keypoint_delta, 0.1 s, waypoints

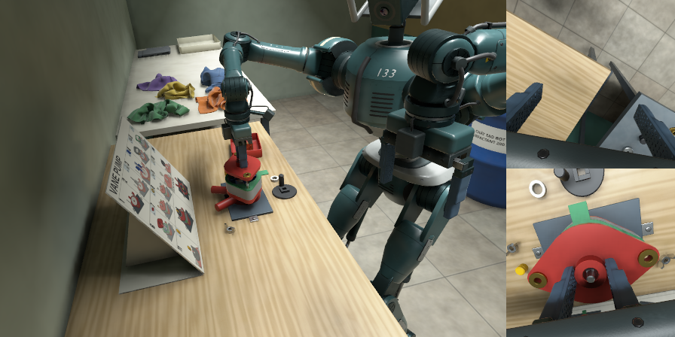R -69 492 919, -1 100 1, 23 1 -97, 36. L 232 335 483, 0 100 0, 50 0 -86, 110. Base. Camera 624, -4 49 87, 100 8 0

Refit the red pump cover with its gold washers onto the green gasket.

R500506500502500490498500510 L500500500 B501500500
